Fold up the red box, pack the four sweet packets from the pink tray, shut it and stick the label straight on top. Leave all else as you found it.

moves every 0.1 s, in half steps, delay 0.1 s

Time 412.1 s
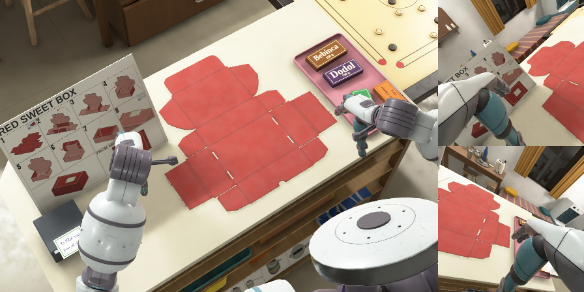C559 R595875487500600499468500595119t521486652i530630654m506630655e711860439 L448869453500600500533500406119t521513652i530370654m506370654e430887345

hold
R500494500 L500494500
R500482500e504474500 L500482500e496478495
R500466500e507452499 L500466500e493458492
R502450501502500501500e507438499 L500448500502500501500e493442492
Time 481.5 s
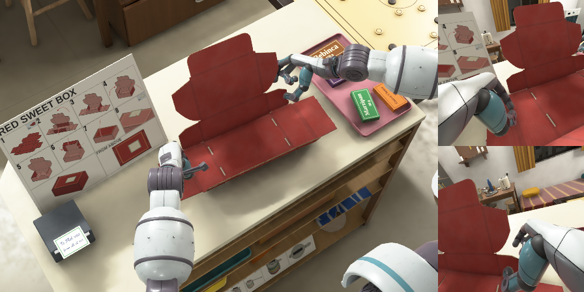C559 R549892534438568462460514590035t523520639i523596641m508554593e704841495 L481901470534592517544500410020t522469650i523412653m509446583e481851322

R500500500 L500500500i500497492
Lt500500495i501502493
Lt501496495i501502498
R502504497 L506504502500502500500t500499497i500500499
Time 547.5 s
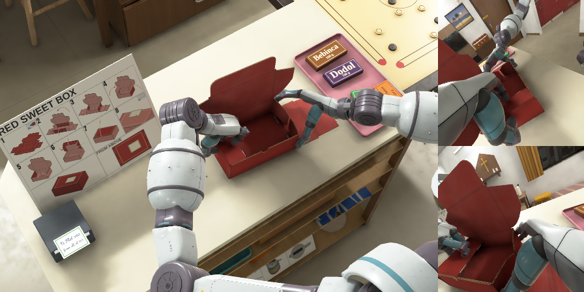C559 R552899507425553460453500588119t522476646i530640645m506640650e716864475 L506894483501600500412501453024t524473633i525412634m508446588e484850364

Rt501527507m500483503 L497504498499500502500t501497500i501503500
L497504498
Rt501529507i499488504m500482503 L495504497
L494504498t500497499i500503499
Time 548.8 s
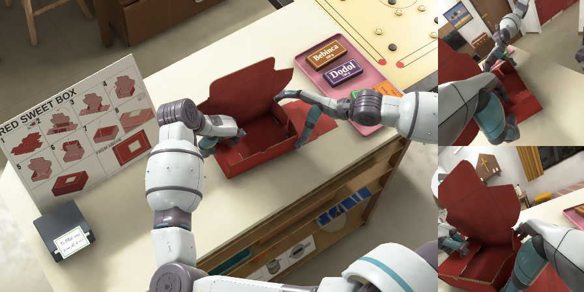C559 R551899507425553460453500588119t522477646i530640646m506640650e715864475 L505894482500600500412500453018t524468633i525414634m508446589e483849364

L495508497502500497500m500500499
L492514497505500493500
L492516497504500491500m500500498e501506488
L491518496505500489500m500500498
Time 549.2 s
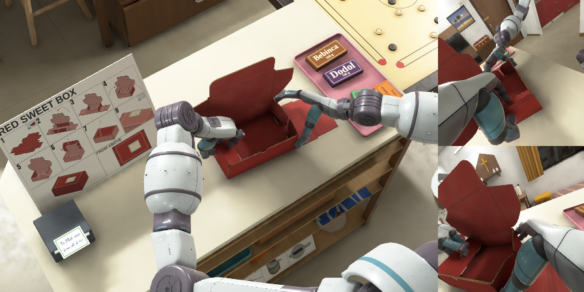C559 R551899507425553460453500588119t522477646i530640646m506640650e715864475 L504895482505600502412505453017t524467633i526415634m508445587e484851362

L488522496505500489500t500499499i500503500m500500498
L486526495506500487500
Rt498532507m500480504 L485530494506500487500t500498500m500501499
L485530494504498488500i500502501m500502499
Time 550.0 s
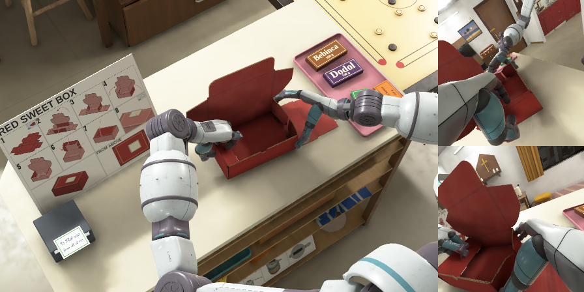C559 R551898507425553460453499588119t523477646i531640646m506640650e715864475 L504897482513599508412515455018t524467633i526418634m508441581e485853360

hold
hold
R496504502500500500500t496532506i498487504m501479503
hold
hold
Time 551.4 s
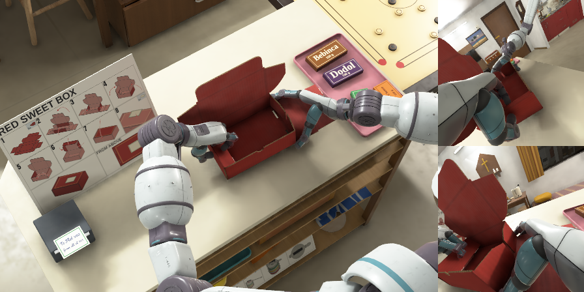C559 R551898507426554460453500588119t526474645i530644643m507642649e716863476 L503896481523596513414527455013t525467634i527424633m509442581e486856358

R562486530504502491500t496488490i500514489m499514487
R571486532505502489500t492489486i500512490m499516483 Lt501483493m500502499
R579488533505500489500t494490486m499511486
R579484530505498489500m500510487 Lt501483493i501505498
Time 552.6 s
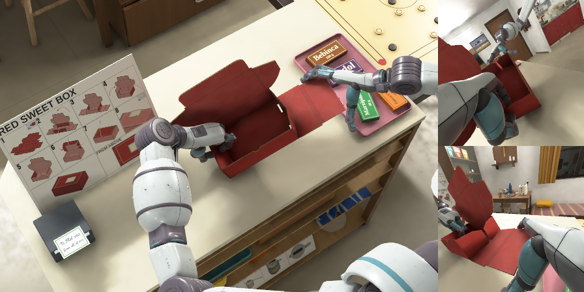C559 R580878508455582464436499577119t522456630i529661629m505661631e735831485 L503897481527595514415530457008t523464633i528428631m509443581e487857359

R501486488503490492500i501497502
Ri501499501
R500502500500498500500m501499500
R500502500i500501499
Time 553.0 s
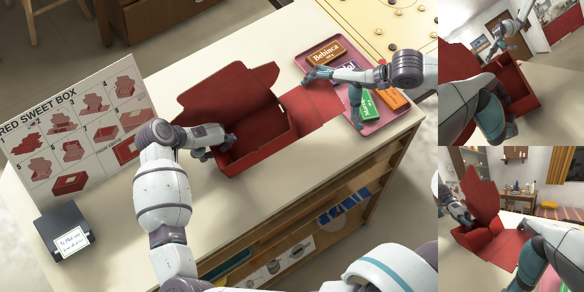C559 R581875506461585464432500573119t522455630i530659631m505661631e735829486 L503897481527595514415531457008t523463633i528428631m509442580e487857358

hold
Rt500501501i499499501m500498501
Rt500506507i497493509m500475509
Rt502515514i494483516m500430503
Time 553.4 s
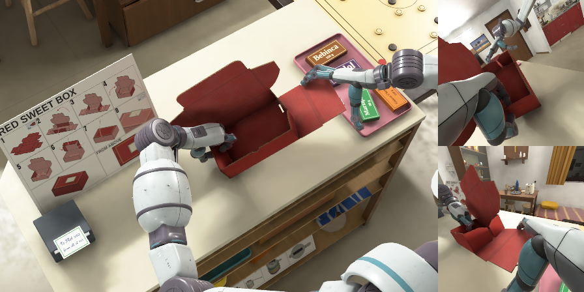C559 R581875506461585464432500573119t522456631i530659631m505660631e735829486 L503897481527595514415531457008t523463633i528428631m509442580e487857358

Rt501523517i495476518m502407481
Rt502523514i496477513m504426457
Rt503516508i497484507
Rt499509504i497491504m501489479
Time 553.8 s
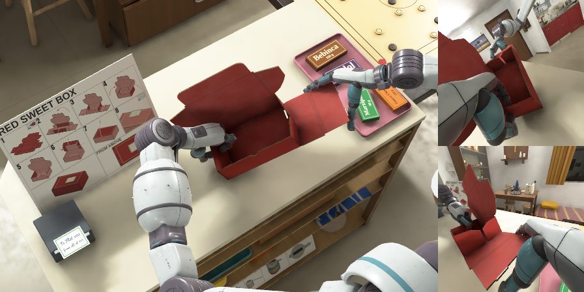C559 R581876506461585464432500573096t523481650i524634651m507561607e735829486 L503897481527595514415530457008t523463633i528428631m509442579e487857359

Ri498497501m501497491
Rt497501500m501498493
Rm501498493 Lt505482491i500505499
Ri500501500m500498495
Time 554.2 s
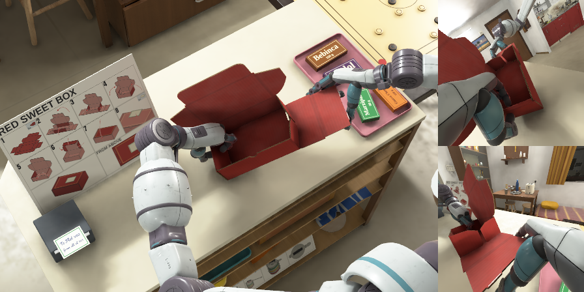C559 R581876506461585464432500573085t522486652i521629653m509555592e735829486 L503897481527595514415531457008t522463633i528428631m509442579e487857359

hold
Rt500506502i500492502m499499501
R496500499t500510501i500488502m500500504
R488502499501502498500t500512501i500490501m500501504
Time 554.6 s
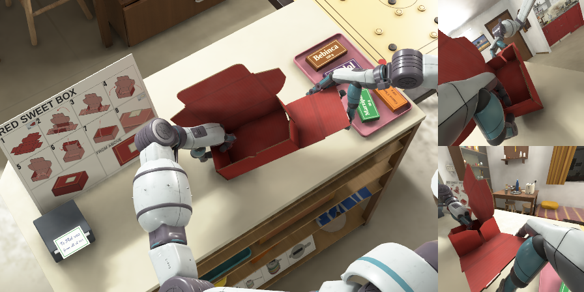C559 R581876506461585464432500573080t522489653i521624654m508553589e734830486 L503897481527595514415531457008t523463634i527428631m509442579e487857359

R481502496t500512500i500492500 Lt506482490
R473504493502502497500t500510500i500501500
R468504493t500511500
R467504492504502498500t500510499
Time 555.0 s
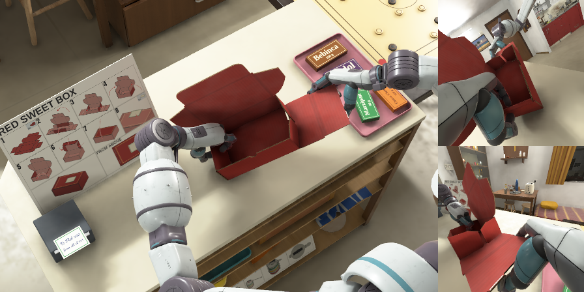C559 R577876505462586465433500574062t522504653i521618654m509554592e729833488 L503897481527595514415531457008t523463633i527428631m509442579e487857358

R467504492505502496500t501510493
R464506489t502511486
R460510487503500495500t503511484
R457512488505502493500t502507488e454520514
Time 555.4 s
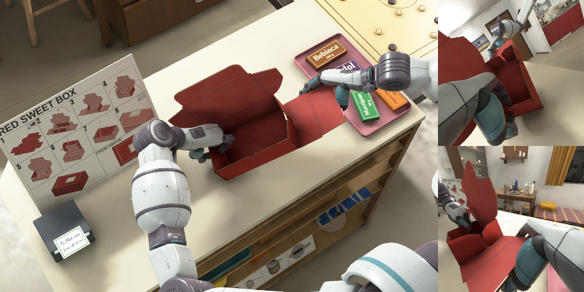C559 R571876504462586467434500575050t522518643i520622654m509554592e724836489 L502897481527595515415531457008t523463633i527428631m509442578e487857358

R455512484t501507493 Lt503483492i501507497m500502500
R453514480503498495500t501508497
R454518478505496493500t501506499 Li501506497
R457512485505498493500t500505499
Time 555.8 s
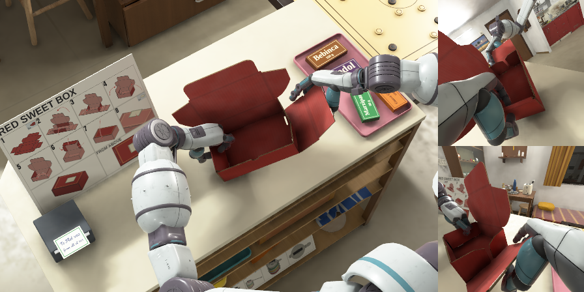C559 R564877503464588469435500576039t524528634i521620654m509555593e716840491 L503896481526595515415530457008t524464634i528429632m509442577e486857358

R461508490503500495500t500501500i500496501
R462508491503500495500t500508498i501483502m500500498
R462512488503500495500t501514495i502472501m500499496
R459514486t501517494i504468500
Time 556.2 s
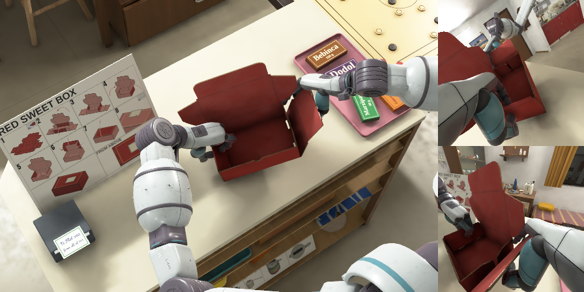C559 R558877502466590473437499577029t524534632i519613655m509554591e708843493 L503896481525596515415529457008t524464634i528430632m509442577e486856358

R455516481501496496500t501511496i504474499m500500496
R455514481502496494500t502513497i504478496m500500496
R462506488502498494500t501510498m500500496
R461510486501498496500t502508500i502489497m500500496e455506508
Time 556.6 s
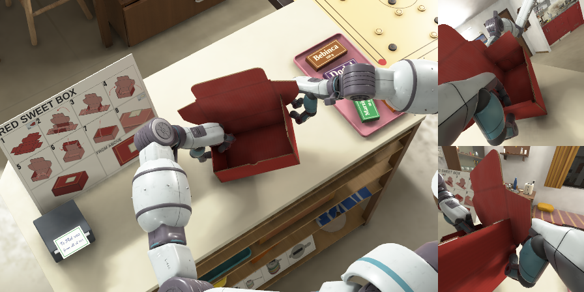C559 R551878501468591475437499578004t523547627i522589655m509554586e700846494 L502896481526595514415530457007t523464634i528430631m509443577e486856358

R456516482501498496500i502488497m500500496 L508510506499498497500
R451518479502498494500t504506501i503486497m500500496
R448522474502498494500m500501497
R443524470
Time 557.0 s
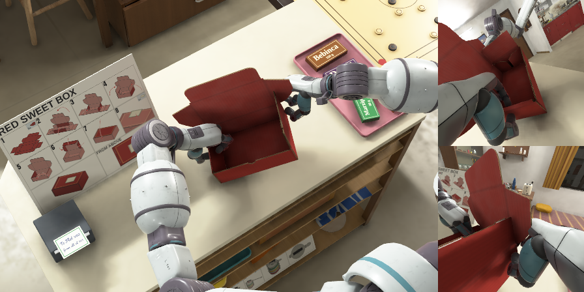C559 R547877501469592477439499579002t521550624i522591654m509554581e694846495 L500897480527595515416530456007t524465634i528431630m509444577e486856357

R441528466500496493500t506505504i503484498m500502498
R437532464
R435542460500496493500
R499504502500500500500 L498504503i500502500
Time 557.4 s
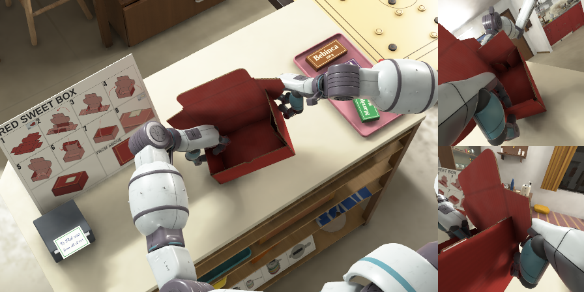C559 R542875502468593480441497581003t516551620i521594654m509556579e688848496 L499897479527595515416531455008t525466634i528433629m509444578e486856357

Rt510502509 Li500501500
hold
Rt504504502i502488497 Li501504498
R490512490
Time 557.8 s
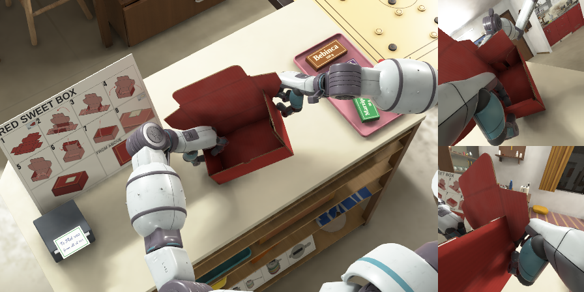C559 R543874503466592480442496581000t522553625i523586654m509556578e691847495 L498897479527595515416531456007t524464634i528431630m509443577e486856357

hold
R492516494499496497500t504504502i502487497 L510502507499498502500
R493518495498494499500 L510502507498498503500
R494522498497494501500 L511502505497498505500
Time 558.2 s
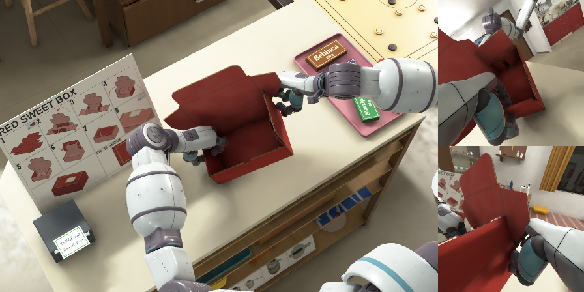C559 R543874503467592480441496581000t522554624i523587654m509556578e692847495 L498897479527595515416530455007t524464634i528431630m509443577e486856356

R496526499497492505500 L512502504497498505500
R498532503495490507500 L516502501494498505500
R498534503495488507500 L519502501493498507500
R498536506494486508500 L519502501493498510500
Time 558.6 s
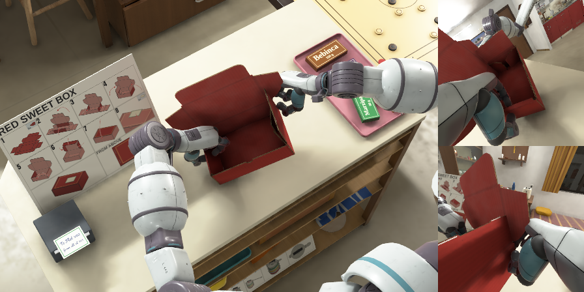C559 R544877505463590477438494578000t523554625i523587654m509556578e696848494 L498897478523597513415526454007t524464634i528431630m509443577e485855355

R497538508495486511500e519502494 L519502501493498510500
R496540509494486513500 L522502500492496512500i500504499
R496540509494486513500i502486497 L520502502492496512500
R496542509492484512500 L522502500492496512500
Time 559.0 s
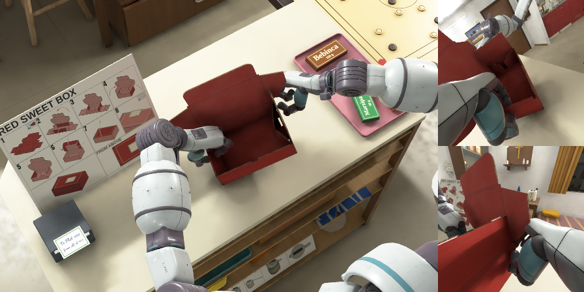C559 R545882508457586471432490573000t522554625i523587654m509556578e702848492 L500897477515598509415517451006t524464634i528431630m509444577e483854354

R493542510492484512500 L523502501490498510500
R490540510491484513500 L522504503489498512500
R490538510494486513500 L522504503490496510500
R489538509492486512500t504504501 L522504503492496512500
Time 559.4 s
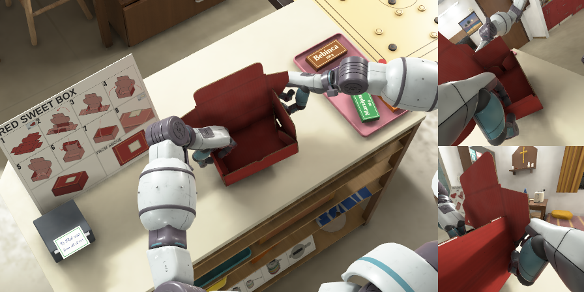C559 R545889512452579463426487566000t523554625i523587654m509556578e703848492 L502897476506600504415508448006t525464634i528431630m509444576e483852354

R488536506493486510500 L521502505492498512500
R488532506493488510500 L518504505493498510500
R488530504494490508500e482514498 L518504505493498507500
R489526502495490507500 L517502504494498505500
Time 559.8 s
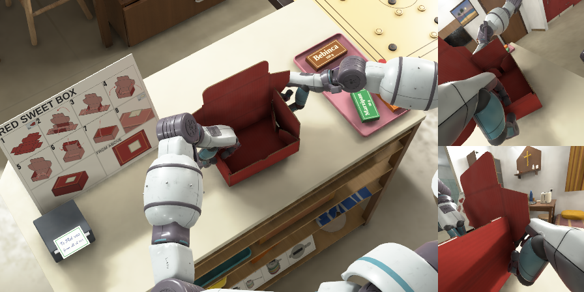C559 R544894516449573456423483561000t523554625i524587654m509556578e702850491 L504897476499600500416499446006t525463634i528431631m509444577e482851355

R489520498497492505500 L514502505494500505500
R491516496498494503500 L511502505495500504500
R490512493 L511502505
hold
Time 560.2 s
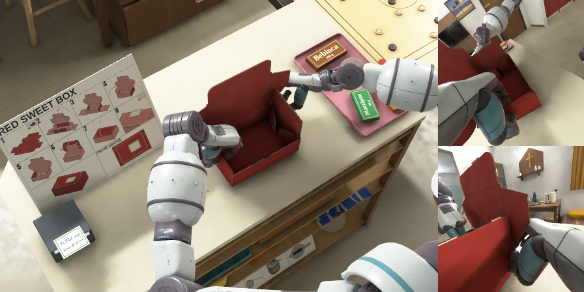C559 R544897517447570452421481558000t523554625i524587654m509556578e700853490 L505897476496600498416495446006t525463634i528431631m509444577e482850356

hold
hold
R495506489t503503502i501487496m500499501
R498506492t502492505i500493493m500498505
R505506496t501480508i501500486m500498509
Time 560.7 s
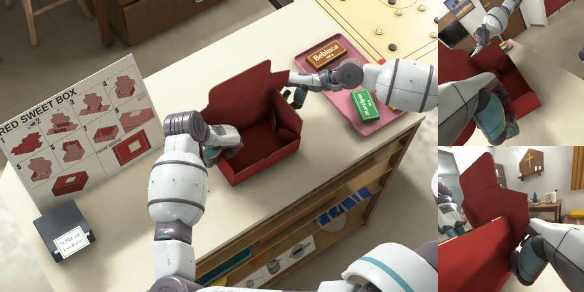C559 R544897517447570452421481558000t523555625i523587653m509556579e700853490 L505897476496600498416495446006t526463634i528431631m509444577e482850356

R510506500t500474508i502504484m500500507 Lt500483492
R512506504t501476507i500511489m500500508 Li501504498
R516502509t502482503i500508491m500500507 Lt501478491i502510496
R530504509t502487501i500503496
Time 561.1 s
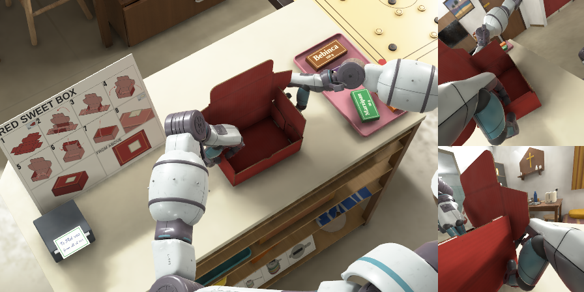C559 R546898518448570452421481558025t523528633i524592636m509554590e701853489 L506897476495600497416495446005t525462634i528431631m509443577e482850357

R544508506t502492500i500499500
R555510504t500502500i500496501m500500499 Li501511494
R560508508498500499500t500510499i501493500m500500496e548486490 Lt500481490
R564502510499502494500t500516497i502488497
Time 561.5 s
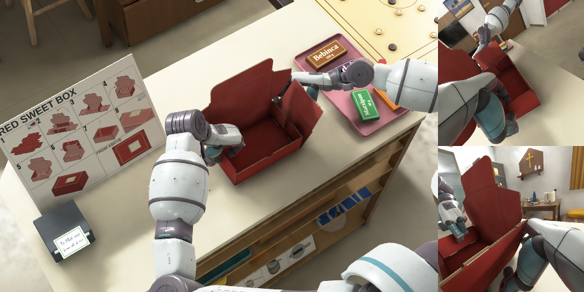C559 R555899519448571452421481558032t525521634i525592634m509554592e710852487 L506897476495600497416495446003t525460634i528431632m509443577e482850357

R567496515499504487500t501519496i503484495m500500496
R574488517499508480500t501516495i502485495m500500496 L498504499500498500500
R575476522500512476500t502513496i502488497m500500496
R574464527502514472500t503509497i501492498m500500496
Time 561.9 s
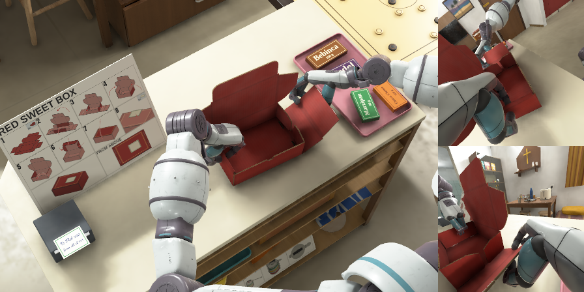C559 R568898521453575453421489561009t522537631i527580632m509554587e720842488 L507897477495600497416495446003t523459634i528430632m509443577e482850357

R574458527504514469500t503508497i500492499m500500496 L494506498
R566444524508514471500m500500496 Lt503483490i502513495
R550430520513516475500t504501499i499496497m500500496
R524422504515514479500t505499499i499499498e519446511
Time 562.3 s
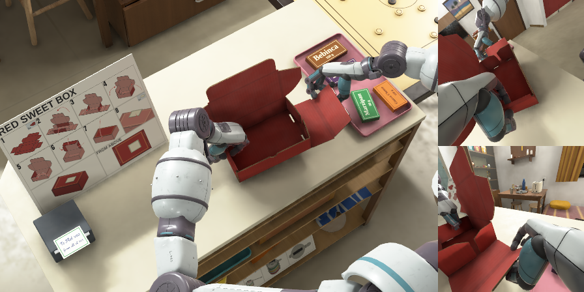C559 R580889523463584460425499567006t520540632i528579635m509554582e728829490 L509896478495600498416495447000t523453632i526424635m509443578e483850358

R503422495515512479500t504498499i498500499m500501497e501458516 Lt504488492i504518491
R474424477513510485500t502497500i499502501e475476522
R453436463512506486500t500496501i499503501m500501501 Li502514492
R453450465508504488500i499503501m500500503
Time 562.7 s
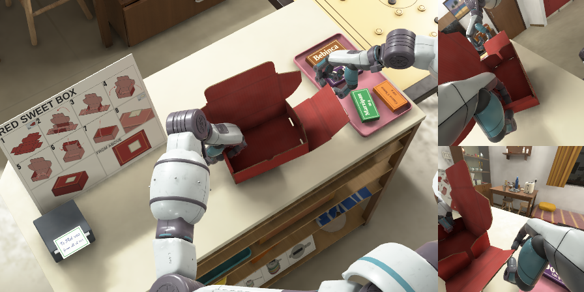C559 R580874521471591471431501572010t524537632i526580634m509555579e726824493 L507896477495600498416495446000t524455632i530428634m509444577e482850357

R465464476506502492500t500502501i500497501m500499504
R482482488t500501501i500498501m500499505
R493494495t500503501i500496500m500499505
Rt501502500m500500504
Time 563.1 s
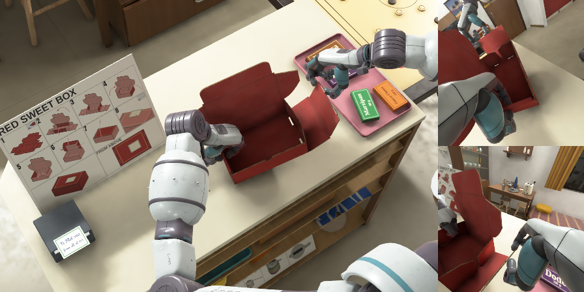C559 R574868517475593475432502573011t523536633i526580636m509554585e721824496 L506897476496600498416495446000t522456632i527428634m509444577e482851356

Rm500500503
Ri500498499m500500503
R497496501
R499490502m500500502
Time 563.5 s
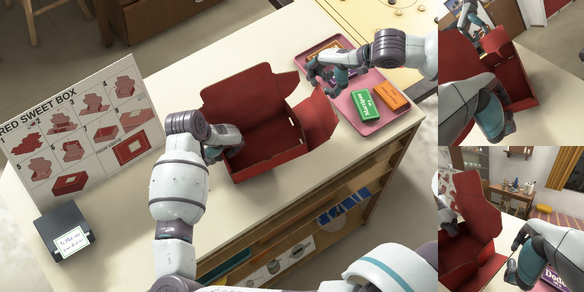C559 R574868517475593474432502573009t523537633i526579636m509554589e721824496 L506897476496600498416495446000t522456632i527428634m509444577e482851356

R499480504 Lt505483492i502512494
R501468506
R496462499500502500500
R487466486501506498500m500500501
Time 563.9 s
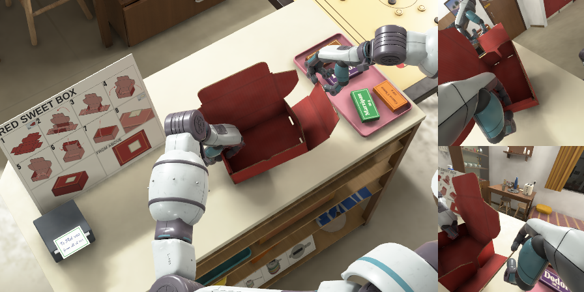C559 R574863517475593475432501573008t523537633i526578635m509554590e721822496 L506897476496600498416496446000t522457632i527428634m509444578e482851356

R474480463503510495500t501498500i500503500
R462490442506514492500t500496500i499504500m500500502
R456500431506516492500t500495500i499505500e439516519
R468502451505512493500
